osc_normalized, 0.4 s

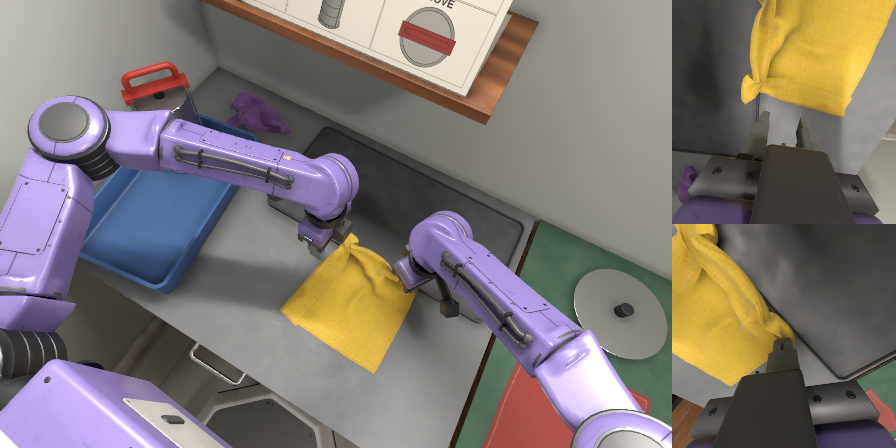R 524 -96 54, 0 0 -100, 87 -49 0, 2. L 480 84 107, 0 0 -100, -100 -1 0, 40. Base. Camera 219 -79 798, 40 22 -89, 55 -84 4

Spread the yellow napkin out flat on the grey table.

[0.000, 0.000, 0.000, 0.000, 0.000, 0.000, 1.00, -0.119, -0.071, -0.131, 0.000, -0.001, 0.014, -0.27, 0.000, 0.000, 0.000]
